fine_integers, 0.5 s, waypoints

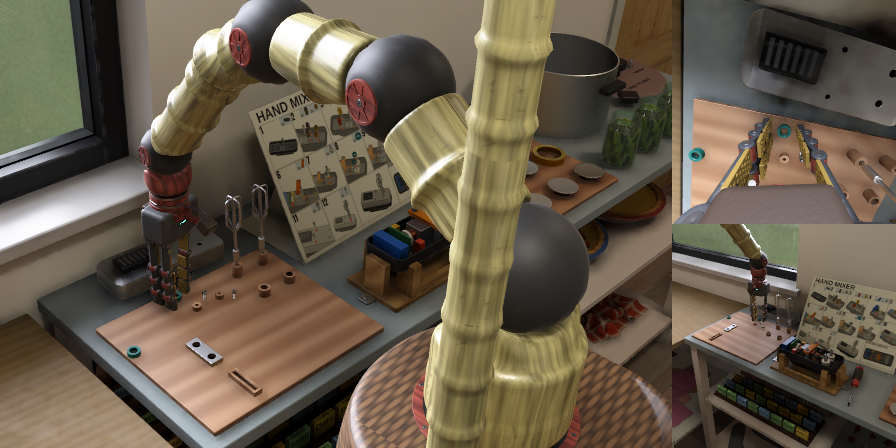R 743 -132 31, 0 0 -100, 19 -98 0, 38. Base. Camera -300 695 1038, 53 -64 -55, -75 -66 5
74346,-13199,3092,-31268,-2924,-40,3761,0,0,0

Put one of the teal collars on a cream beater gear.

74413,-13228,3121,-31270,-2925,-60,1361,11,-7,0
